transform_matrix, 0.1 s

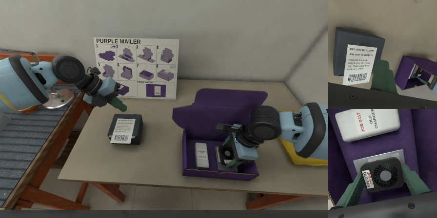R 394 -242 40, 1 12 -99, 100 -9 0, 71. L 522 152 161, 7 -51 -86, -1 -86 51, 0. Base. Head 0 49. Camera 171 0 554, 66 0 -75, 0 -100 0
right matrix: 0.087 0.996 0.006 0.394 0.989 -0.087 0.117 -0.242 0.117 -0.005 -0.993 0.040; gripper: 0.071
left matrix: 0.997 -0.012 0.074 0.522 0.027 -0.861 -0.508 0.152 0.070 0.508 -0.858 0.161; gripper: 0.000
base: 0.000 0.000 0.000
head: 0.000 0.849

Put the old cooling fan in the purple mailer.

right matrix: 0.088 0.996 0.005 0.393 0.989 -0.088 0.117 -0.242 0.117 -0.006 -0.993 0.033; gripper: 0.065
left matrix: 0.997 -0.012 0.074 0.522 0.027 -0.861 -0.508 0.152 0.070 0.508 -0.858 0.160
